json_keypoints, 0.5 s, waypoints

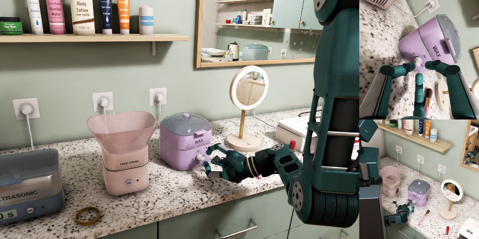R 350 -268 923, 81 -53 -24, -38 -80 47, 24, tips 0 -19 152, 21 12 152, -16 9 152. Camera 168 508 1362, 33 -87 -35, -93 -36 2
{"arm": {"points": [252.2, -204.9, 951.9, 358.3, -250.6, 912.5, 341.5, -286.0, 933.1], "thumb": [0.0, -18.8, 152.0], "index": [20.6, 11.9, 151.9], "middle": [-16.3, 9.4, 152.1]}}

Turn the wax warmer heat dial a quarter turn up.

{"arm": {"points": [251.2, -203.1, 927.0, 357.7, -252.2, 893.9, 340.6, -284.9, 914.6], "thumb": [0.0, -19.5, 152.4], "index": [16.6, 9.8, 152.2], "middle": [-17.3, 9.4, 152.3]}}
